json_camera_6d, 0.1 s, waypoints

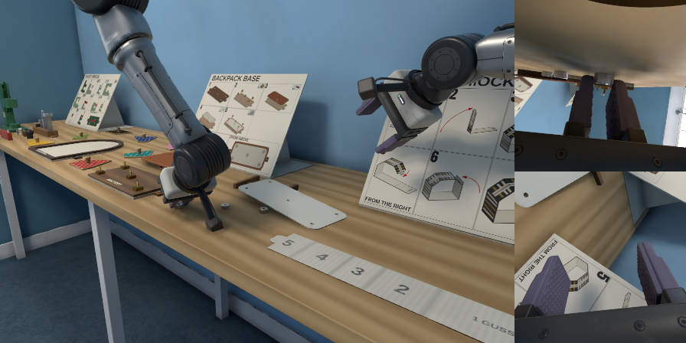R 217 -79 639, -38 44 81, -33 -88 32, 70. L -165 52 732, -42 42 81, -84 15 -52, 17. Base. Camera 275, -1 -96 -27
{"right": {"position": [0.217, -0.079, 0.639], "rotation": [-0.860, 0.146, -0.489, -0.335, -0.885, 0.324], "gripper": 0.070}, "left": {"position": [-0.165, 0.052, 0.732], "rotation": [0.337, 0.897, -0.286, -0.843, 0.152, -0.516], "gripper": 0.017}, "base": [0.000, 0.000, 0.000]}

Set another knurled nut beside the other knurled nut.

{"right": {"position": [0.217, -0.079, 0.638], "rotation": [-0.860, 0.146, -0.489, -0.335, -0.885, 0.325], "gripper": 0.070}, "left": {"position": [-0.165, 0.052, 0.732], "rotation": [0.333, 0.897, -0.291, -0.849, 0.152, -0.506], "gripper": 0.034}, "base": [0.000, 0.000, 0.000]}
